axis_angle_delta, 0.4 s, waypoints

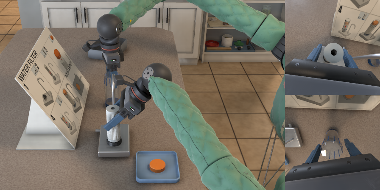R 819 -61 112, 0 0 -100, 24 -97 0, 76. L 816 199 114, 69 -4 -72, -5 -100 0, 66. Camera 749 1159 781, -3 -86 -52, -100 3 1

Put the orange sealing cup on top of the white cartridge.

right position: -0.1 0.0 0.1; rotation: -1.00 0.08 0.06 0.1; gripper: 4.9
left position: -0.1 0.1 0.1; rotation: -0.96 0.08 0.25 0.2
